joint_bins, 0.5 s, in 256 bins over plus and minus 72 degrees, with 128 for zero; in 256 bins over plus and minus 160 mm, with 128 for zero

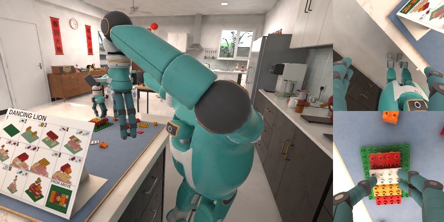R joints 90 98 -92 71 -71 83 46, 408 -617 87, -3 0 -100, -56 83 1, 37, tips 0 -29 146, 12 24 148, -12 25 147. L joints 115 58 -58 92 -65 115 -22, 415 146 322, 0 0 -100, 0 -100 0, 126, tips 0 75 145, 12 -74 147, -12 -74 147. Torso joints 477. Base. Camera 506 598 502, -43 -85 -31, -90 44 4

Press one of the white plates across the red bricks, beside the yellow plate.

128 128 128 128 128 127 128 44 128 139 122 128 120 124 128 120 124 128 128 128 128 128 128 128 255 128 128 128 128 128 128 128 128 128 128 128 128 128
